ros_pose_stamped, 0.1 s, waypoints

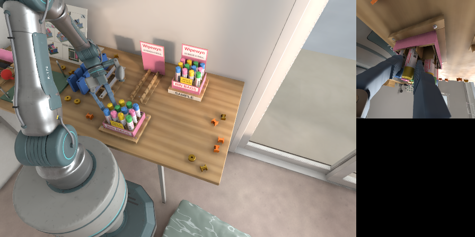R 343 10 97, -41 -54 -73, 78 -62 2, 31. Base. Camera -137 -446 827, 57 18 -80, 33 -94 2
pose: {position: {x: 0.3425, y: 0.0098, z: 0.0972}, orientation: {x: 0.840, y: 0.400, z: -0.326, w: 0.167}}
gripper: {position: 0.0308}
base: {forward: 0.0000, left: 0.0000, turn_left: 0.000}

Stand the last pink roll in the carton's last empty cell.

pose: {position: {x: 0.3597, y: 0.0239, z: 0.1163}, orientation: {x: 0.839, y: 0.400, z: -0.329, w: 0.169}}
base: {forward: 0.0007, left: -0.0006, turn_left: 0.000}
